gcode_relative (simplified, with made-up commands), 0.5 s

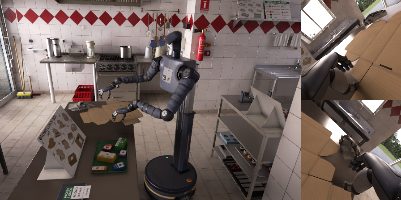R 483 -540 941, 20 -4 -98, 96 -18 21, 42, tips 15 18 124, 21 75 125, 4 75 125, -12 76 122, -27 78 109. L 501 -128 904, 26 -15 -95, -83 47 -30, 43, tips 15 -18 124, 21 -75 125, 4 -76 125, -12 -76 122, -27 -78 109. Base. Camera 1061 1375 1740, -46 -80 -38, -87 49 3

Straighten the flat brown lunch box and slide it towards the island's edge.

T1 G91 G1 X53.8 Y40.0 Z-0.4 A0.0 B0.0 C4.1 S41.7
T2 G91 G1 X21.3 Y40.2 Z-0.2 A-0.1 B0.0 C4.6 S43.8
T2 M100 (thumb) 1.0 -2.1 0.3
M100 (base) -12.7 0.5 -5.0
